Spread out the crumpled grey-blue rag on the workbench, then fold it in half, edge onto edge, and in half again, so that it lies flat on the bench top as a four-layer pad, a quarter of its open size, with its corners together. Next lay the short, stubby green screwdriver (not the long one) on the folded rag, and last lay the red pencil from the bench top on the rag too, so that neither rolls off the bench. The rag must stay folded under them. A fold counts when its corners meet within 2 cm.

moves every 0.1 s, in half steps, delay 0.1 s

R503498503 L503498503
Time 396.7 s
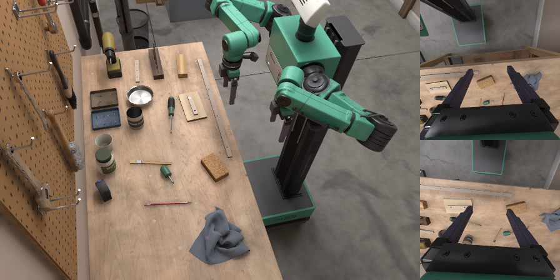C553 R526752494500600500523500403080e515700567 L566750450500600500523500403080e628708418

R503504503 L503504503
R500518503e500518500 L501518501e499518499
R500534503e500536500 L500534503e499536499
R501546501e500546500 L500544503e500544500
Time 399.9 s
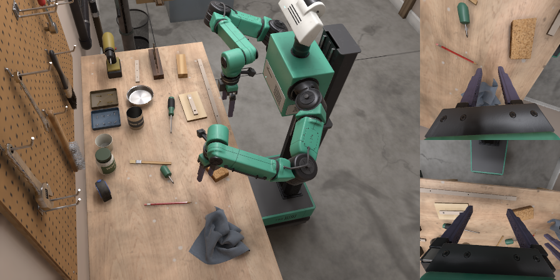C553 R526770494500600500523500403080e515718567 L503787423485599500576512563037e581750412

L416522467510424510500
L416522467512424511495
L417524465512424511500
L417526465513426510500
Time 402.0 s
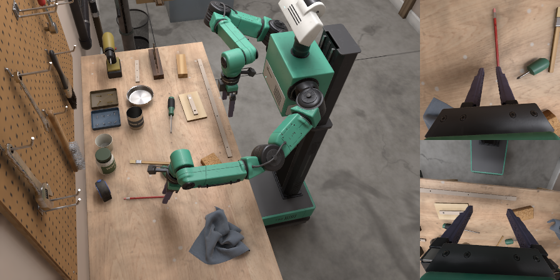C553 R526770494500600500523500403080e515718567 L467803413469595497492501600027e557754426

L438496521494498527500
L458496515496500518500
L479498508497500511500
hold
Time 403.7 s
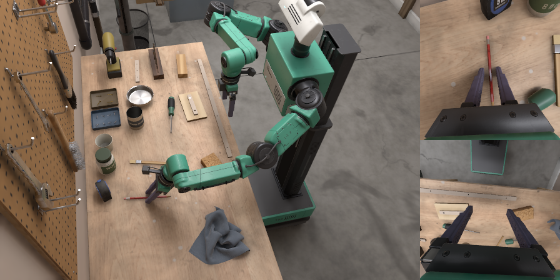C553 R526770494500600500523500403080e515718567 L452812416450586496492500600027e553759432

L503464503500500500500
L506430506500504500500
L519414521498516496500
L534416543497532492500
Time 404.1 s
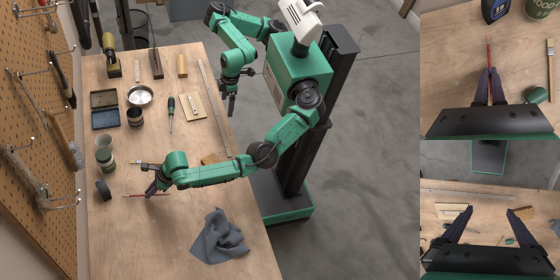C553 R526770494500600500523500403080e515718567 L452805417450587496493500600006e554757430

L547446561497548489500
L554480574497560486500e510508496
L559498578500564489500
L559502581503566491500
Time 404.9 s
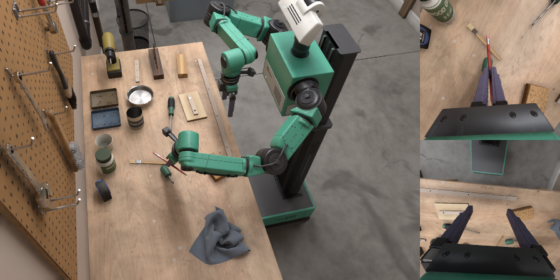C553 R526770494500600500523500403080e515718567 L473794445470591528568500573006e561759425

L556518575511562505500
L550534567513554507500
L531548543509534505500
L512554517
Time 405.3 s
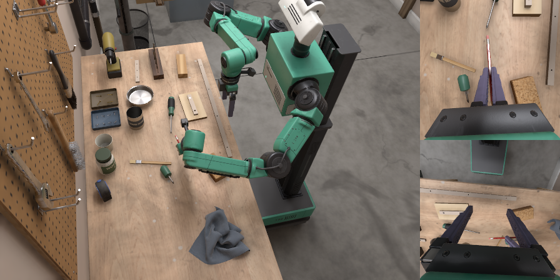C553 R526770494500600500523500403080e515718567 L485798461483588545593500536006e565764425

L504534504
L503510503
L503500503500500500500
hold
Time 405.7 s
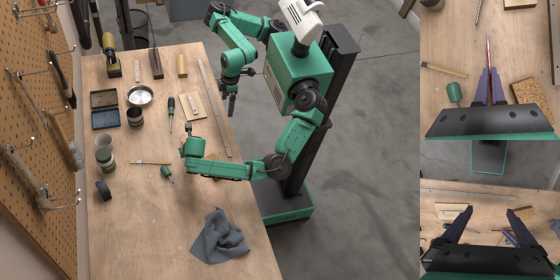C553 R526770494500600500523500403080e515718567 L487805462484587547595500531006e566767425

L501500501
L501510501
L501522501
L501526501
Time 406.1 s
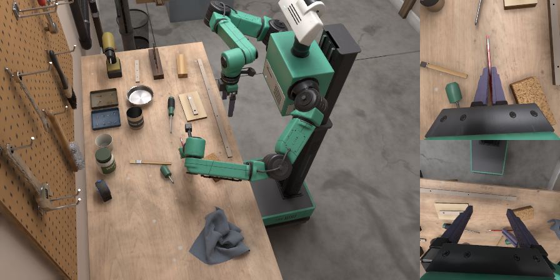C553 R526770494500600500523500403080e515718567 L487807462484587547595500531006e567768425

L501524501500500500520
L501514501
hold
hold
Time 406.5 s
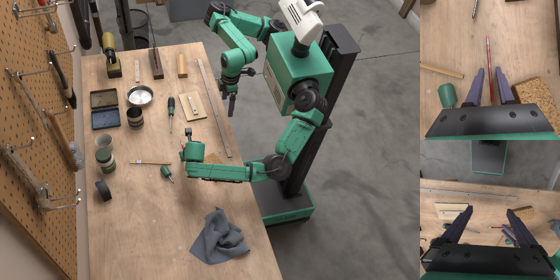C553 R526770494500600500523500403080e515718567 L487812462485587548595500531026e567769426

hold
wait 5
L501468501
L501432499
L505406483494502500500e484470493
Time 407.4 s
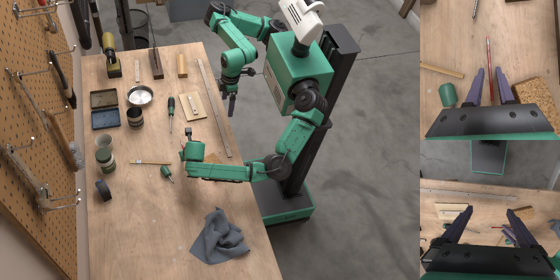C553 R526770494500600500523500403080e515718567 L486809462485587548595500531026e567768426

L509402459487504499500
L512432420477506498500
L517470384467508497500
L518490368463510495500
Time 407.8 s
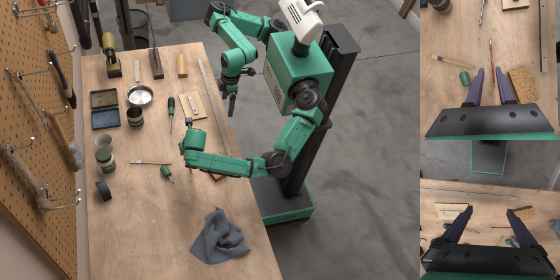C553 R526770494500600500523500403080e515718567 L488791452486591539596502529026e564760423

L519494364463510495500
L521496365462512494500
L521496365462512494500
L518496365462512494500
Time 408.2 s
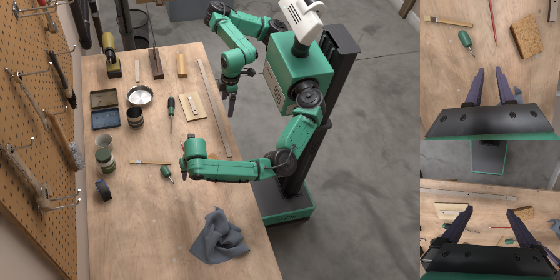C553 R526770494500600500523500403080e515718567 L492790422491599514598506520026e566751419

L518498365462510491500
L519498364462510491500
L518502368462512491500
L515524385466510492500
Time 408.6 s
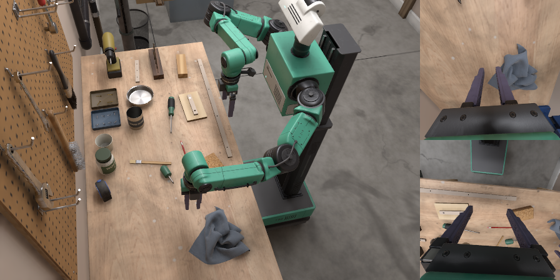C553 R526770494500600500523500403080e515718567 L495790392498599488599504511026e566744418

L512550409473508494500
L507560449483506495500
L502556486
L501532501
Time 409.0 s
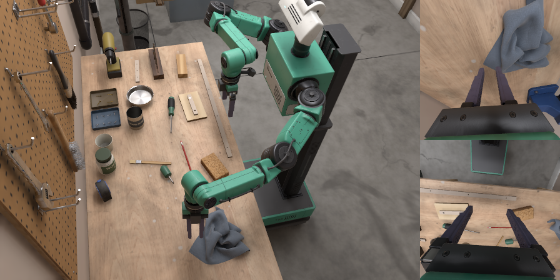C553 R526770494500600500523500403080e515718567 L498798372502595470600499504026e564744419

L502510504
hold
hold
hold
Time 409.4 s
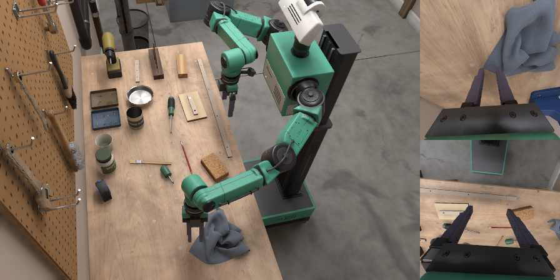C553 R526770494500600500523500403080e515718567 L498803372502595469600500504026e564746419

hold
hold
L503496506
hold
hold
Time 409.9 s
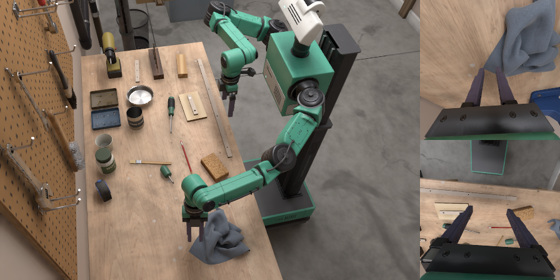C553 R526770494500600500523500403080e515718567 L498803373502595469600500504026e564746419

hold
L503506491493500502500
L502516480486500500500
L502520474482500499500
L502518474482500499500
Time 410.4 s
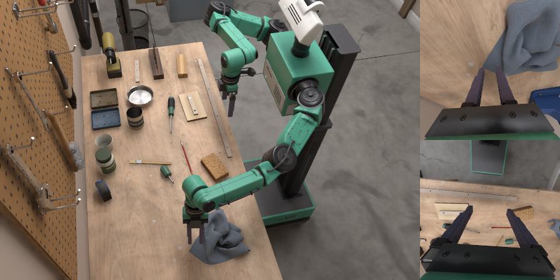C553 R526770494500600500523500403080e515718567 L498805370501593464600500504026e565747419

L502520480484500499500
L502522486489500500500
L504522493493500502500
L503518500
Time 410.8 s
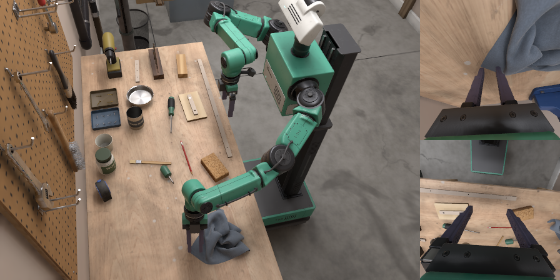C553 R526770494500600500523500403080e515718567 L498810365502589454600500504026e564749420

L503510503
hold
hold
L501506501501500499490
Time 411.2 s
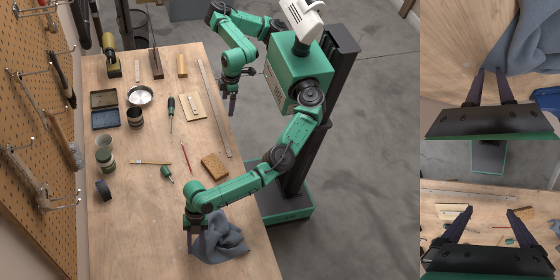C553 R526770494500600500523500403080e515718567 L498811365501588452600501504026e564750420

L501504501501498499490
L501504501501496499490
L501504501500496500490
L503504503500496500492
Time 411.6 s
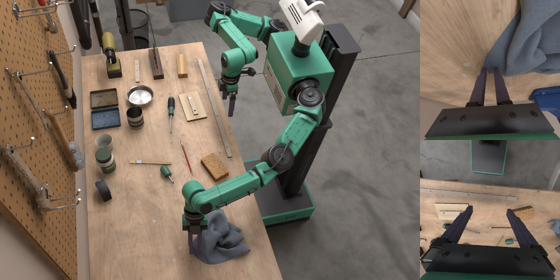C553 R526770494500600500523500403080e515718567 L498811365502588453600500506016e563750420

L504504501501498499492
L504504501501500499495
hold
L504504501500502500500
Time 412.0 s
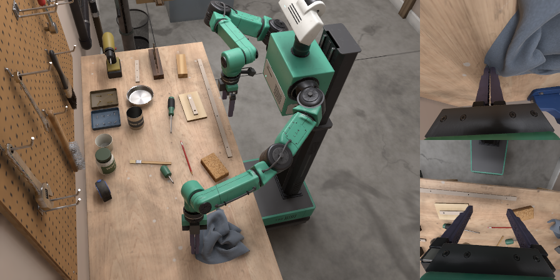C553 R526770494500600500523500403080e515718567 L498811365503588453600500507002e562750421

L504504501501504499500
hold
hold
L504496501
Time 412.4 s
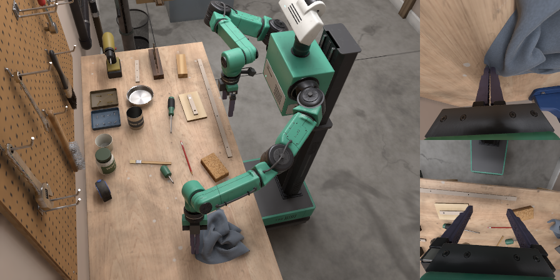C553 R526770494500600500523500403080e515718567 L498811365502588453600500505002e563750420

L506486503501498501500
L506470503502496504500
L507456507504492507500
L510444510504488510500
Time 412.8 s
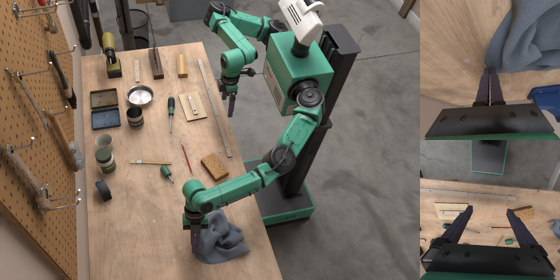C553 R526770494500600500523500403080e515718567 L498808365502589454600502507002e565749419

L513436510506486511500
L514428511509482514500
L516420512512478517500
L519412515512474519500e518482490
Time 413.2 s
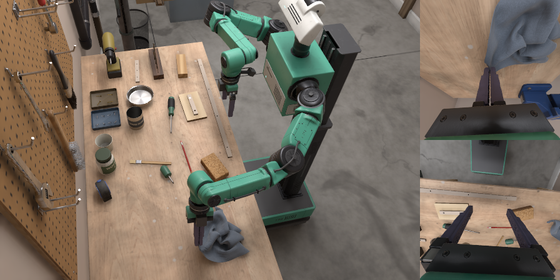C553 R526770494500600500523500403080e515718568 L501793366498591459597511520002e570745416

L522404521513470521500
L523404528515466522500
L523404533515464525500
L524408539513464527500
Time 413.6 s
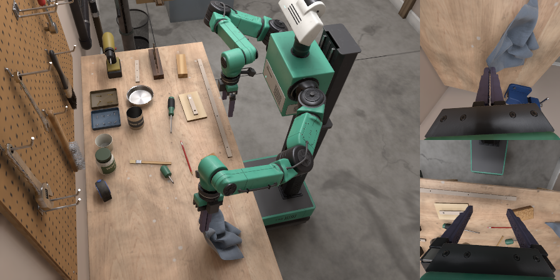C553 R526770494500600500523500403080e515718567 L505773371491594467587523543002e575740413

L522412543513462527500
L521416550513462529500
R501498501499498501496 L520418560512464531500
R504492490490490504500 L519420567509464531500
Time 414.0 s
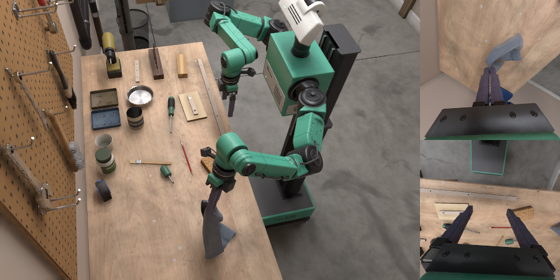C553 R526770494500600500523500403080e515718567 L510754380478594472565535567002e581737411

R506484476480480509488 L519420573509464531500
R509476462471468516500 L516422579511464532500
R510470449464460521492 L515426583509466534500e511480500
R510468443461456526500 L513430582508468532500e514474500
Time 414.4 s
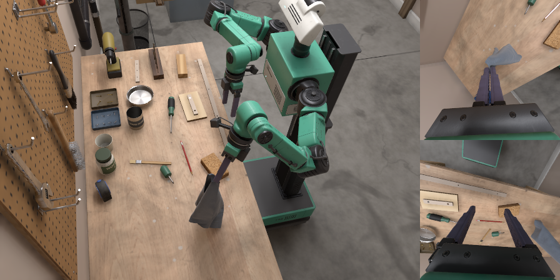C553 R527766487493598483541487410060e515718569 L513737396464588470535542584002e586735410

R511468445463456531491 L512436577509472531500e513472501
R513468443464458535500 L510444570509476528500e506472503
R511468442464460538492 L510450562509478525500e504472504
R511468442467462540500 L507458554509482522500e502474504
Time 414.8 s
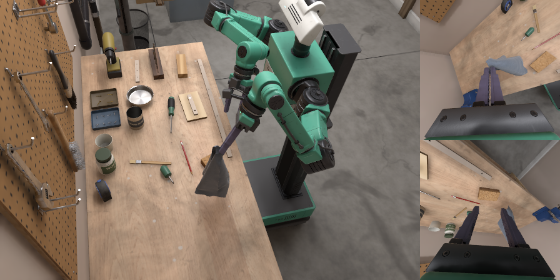C553 R529759474480586453572480433043e515719571 L516724412451581466507542590002e589729410

R510468443469466542494 L507464545506486520500e502478504
R510470449470470540500 L505472535505490515500e499482504
R510474457474476536500 L505478527504492510500e497488503
R508482472482484527500 L502484518503494506500e497490503
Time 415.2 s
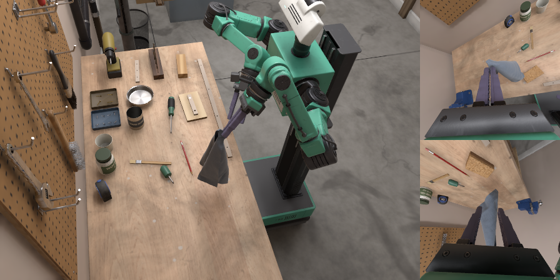C553 R531753462472565430590493457037e514721570 L517717420445575465493538592002e589724411

R504488484489492517500 L503490511502496504500
R501494493
R501496499499498501497
R500498503500498500497
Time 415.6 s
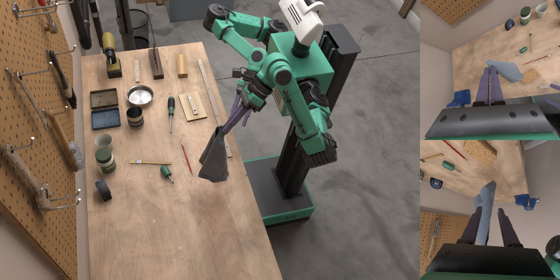C553 R532751458469557424593500463037e514722568 L518716422444575464490536593002e589723411

hold
hold
L502498504
hold
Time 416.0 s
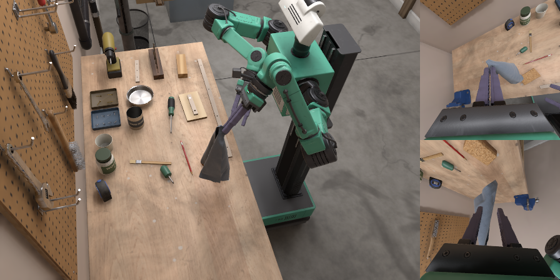C553 R532751458470557424593500463034e514722568 L518716422444575464490536593002e589723411

R503498503
hold
hold
hold
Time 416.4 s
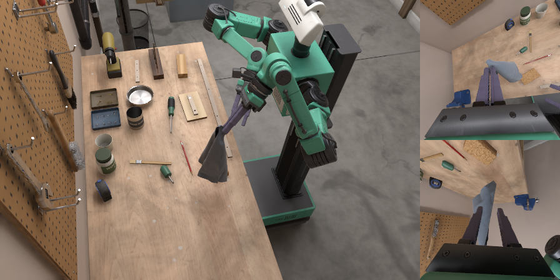C553 R532751458470558424593500463034e514722568 L518716422444575464490536593002e589723412

hold
R503498506
hold
hold
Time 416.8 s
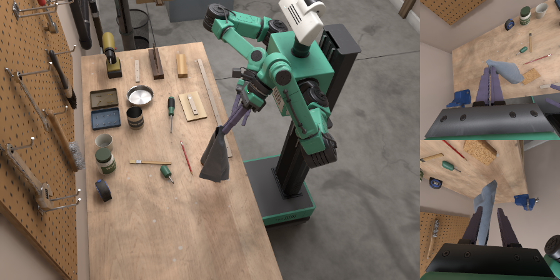C553 R532751458470558424593500463034e514722569 L518716422444575464490536593002e589723412

hold
hold
hold
hold
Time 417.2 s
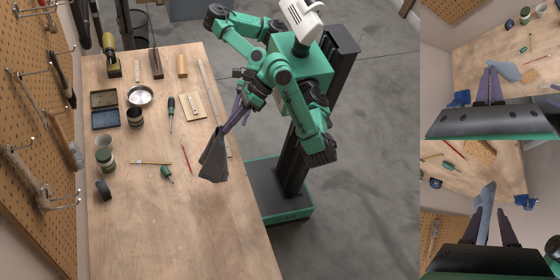C553 R532751458470558424593500463034e514722569 L518716422444575464490536593002e589723412

hold
hold
hold
hold
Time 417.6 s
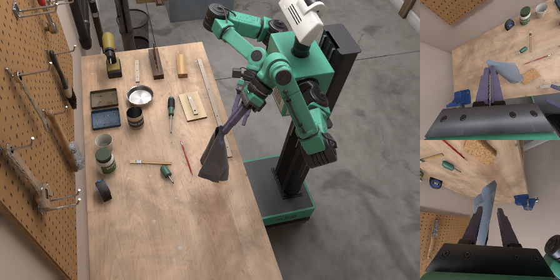C553 R532751458470558424593500463034e514722569 L518716422444575464490536593002e589723412

hold
hold
hold
hold
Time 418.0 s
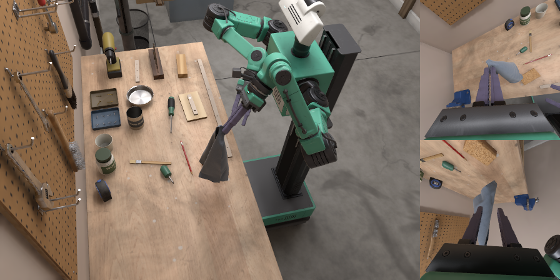C553 R532751458470558424593500463034e514722569 L518716422444575464490536593002e589723412

hold
hold
L500498503501498501500
L500498503504494504500
L503498503509488505500
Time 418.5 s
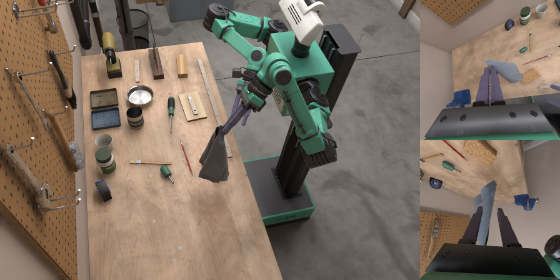C553 R532751458470558424593500463034e514722569 L517716422444575464489536593002e589723412

L503498503512484508500
L503498503514480511500
L503498503520474514500
L503498503524468515500
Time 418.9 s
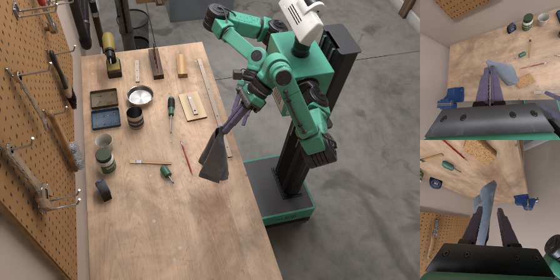C553 R532751458470558424593500463034e514722569 L518716422443574464477527593002e589723411

L502498504527464518500
L502498504530460520500
L502498504530458520500
L501496501530458520500
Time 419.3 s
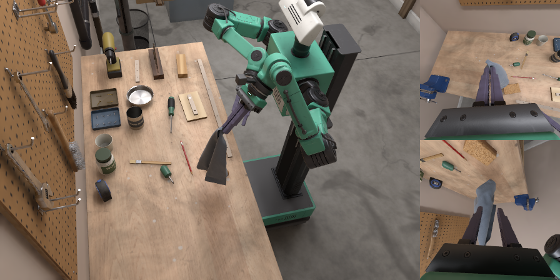C553 R532751458470558424593500463034e514722569 L518716422443574465450503587002e589723411

L501496501530460520500
L503498503529464519500
L502498504526466516500
L502498504522470515500
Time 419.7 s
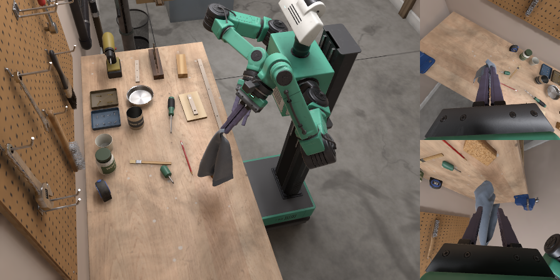C553 R532751458470558424593500463034e514722569 L518716422443574464429476566002e589724411

L502498504517476514500
L503498503514482511500
L503498503510488507500
L501498501506492503500
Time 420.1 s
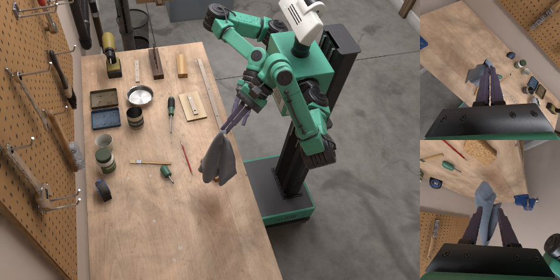C553 R532751458470558424593500463034e514722569 L518716422442573464421460547002e589724411

L501498501503496503500
L502498504501498501500
hold
hold
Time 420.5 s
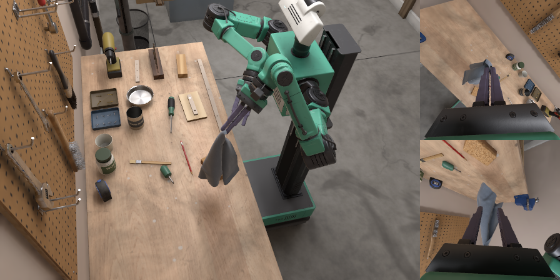C553 R532751458470558424593500463034e514722569 L518716422442573464420458543002e589724411

hold
hold
hold
hold
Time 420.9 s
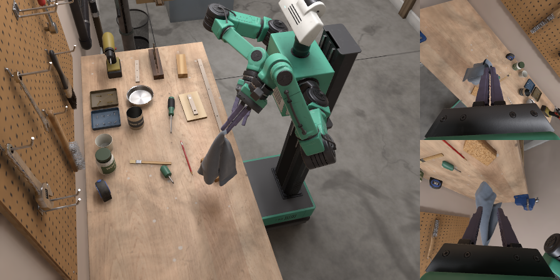C553 R532751458470558424593500463034e514722569 L518716422442573464420458542002e589724411

hold
hold
hold
hold
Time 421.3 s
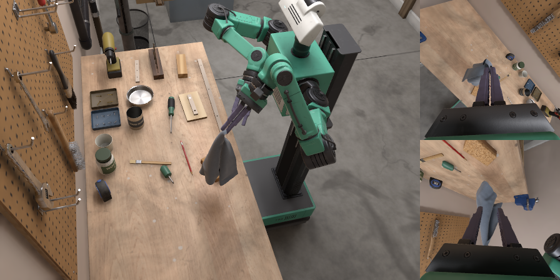C553 R532751458470558424593500463034e514722569 L518716422442573464420458543002e589724411

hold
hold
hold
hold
